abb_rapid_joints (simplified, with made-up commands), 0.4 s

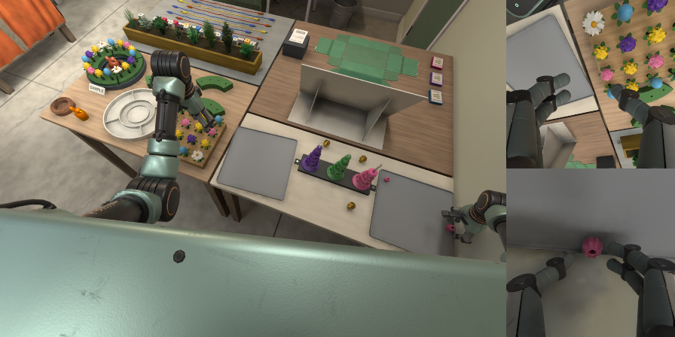R joints 0 48 55 35 -62 -13, 332 -696 41, -3 -29 -96, 99 -11 0, 39, tips 0 -28 145, 12 28 146, -12 28 147. L joints 26 2 91 6 -111 -124, 556 230 229, 9 -7 -99, 59 81 -1, 50, tips 0 34 146, 12 -33 147, -12 -33 147. Torso joints 875. Base. Camera 115 5 815, 43 5 -90, 10 -99 0
T_ROB_R: MoveAbsJ [-0.5,47.5,54.9,35.1,-61.6,-13.3], v10, fine, tool0;
T_ROB_R: g_MoveTo 39.3;
T_ROB_R: Set_thumb [0.0,-28.2,145.1];
T_ROB_R: Set_index [11.5,28.4,146.4];
T_ROB_R: Set_middle [-11.5,27.9,146.5];
T_ROB_L: MoveAbsJ [25.9,1.7,90.5,6.2,-111.1,-124.3], v10, fine, tool0;
T_ROB_L: g_MoveTo 49.9;
T_ROB_L: Set_thumb [0.0,34.2,145.8];
T_ROB_L: Set_index [11.5,-32.8,146.6];
T_ROB_L: Set_middle [-11.5,-32.7,146.6];
Set_torso [874.6];
Set_base [0.0,0.0,0.0];

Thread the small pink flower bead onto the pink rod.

T_ROB_R: MoveAbsJ [1.9,45.5,50.6,33.2,-59.4,-15.0], v50, fine, tool0;
T_ROB_R: g_MoveTo 26.3;
T_ROB_R: Set_thumb [0.0,-21.1,145.3];
T_ROB_R: Set_index [11.5,22.2,146.3];
T_ROB_R: Set_middle [-11.5,20.3,146.5];
T_ROB_L: MoveAbsJ [25.9,1.7,90.6,6.2,-111.1,-124.3], v10, fine, tool0;
T_ROB_L: g_MoveTo 50.0;
T_ROB_L: Set_thumb [0.0,34.3,145.8];
T_ROB_L: Set_index [11.5,-32.5,146.5];
T_ROB_L: Set_middle [-11.5,-32.5,146.5];
